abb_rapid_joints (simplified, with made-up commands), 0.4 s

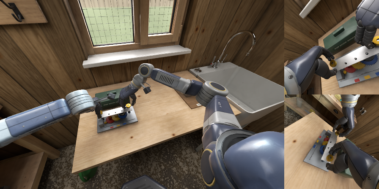R joints 36 82 -81 80 106 -72 -47, 506 -70 87, 0 -1 -100, 5 100 -1, 34, tips 15 22 124, 24 71 125, 6 72 125, -10 40 65, -22 39 59. L joints 34 90 -90 107 53 -83 81, 502 95 87, 0 0 -100, -100 -9 0, 35, tips 14 -22 124, 23 -71 125, 6 -72 125, -10 -40 64, -21 -39 58. Torso joints 518. Base. Head -18 43. Camera 112 -26 544, 69 -23 -69, -31 -95 0
T_ROB_R: MoveAbsJ [35.8,81.8,-80.6,80.1,106.2,-71.6,-46.5], v10, fine, tool0;
T_ROB_R: g_MoveTo 34.5;
T_ROB_R: Set_thumb [14.6,22.3,123.9];
T_ROB_R: Set_index [23.7,71.5,125.5];
T_ROB_R: Set_middle [6.4,72.0,125.4];
T_ROB_R: Set_ring [-10.2,40.4,65.4];
T_ROB_R: Set_little [-21.6,39.3,59.1];
T_ROB_L: MoveAbsJ [33.8,89.7,-90.3,107.1,53.3,-82.9,81.2], v10, fine, tool0;
T_ROB_L: g_MoveTo 34.6;
T_ROB_L: Set_thumb [14.2,-22.0,123.7];
T_ROB_L: Set_index [23.3,-71.2,125.2];
T_ROB_L: Set_middle [6.3,-72.1,125.0];
T_ROB_L: Set_ring [-10.0,-40.3,64.4];
T_ROB_L: Set_little [-21.3,-38.7,58.4];
Set_torso [517.8];
Set_base [0.0,0.0,0.0];
Set_head [-18.2,43.5];

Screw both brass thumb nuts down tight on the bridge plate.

T_ROB_R: MoveAbsJ [27.6,81.4,-77.3,66.8,112.4,-87.1,-73.2], v150, fine, tool0;
T_ROB_R: g_MoveTo 6.1;
T_ROB_R: Set_thumb [15.6,29.1,123.7];
T_ROB_R: Set_index [23.8,65.1,124.7];
T_ROB_R: Set_middle [6.4,64.8,124.9];
T_ROB_R: Set_ring [-10.3,40.2,65.3];
T_ROB_R: Set_little [-21.5,39.4,59.3];
T_ROB_L: MoveAbsJ [23.6,89.9,-90.5,101.4,53.7,-100.0,104.5], v150, fine, tool0;
T_ROB_L: g_MoveTo 12.8;
T_ROB_L: Set_thumb [14.8,-34.0,124.8];
T_ROB_L: Set_index [23.4,-63.5,125.4];
T_ROB_L: Set_middle [6.3,-59.3,125.1];
T_ROB_L: Set_ring [-10.0,-40.3,65.2];
T_ROB_L: Set_little [-21.2,-39.0,59.8];
